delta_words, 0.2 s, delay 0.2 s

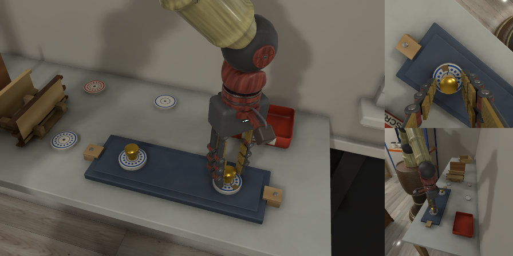R 89 521 449, 0 100 0, -90 0 -43, 42. Camera 585, 2 68 74, 100 -3 0

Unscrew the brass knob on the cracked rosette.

R right 0 cw 53
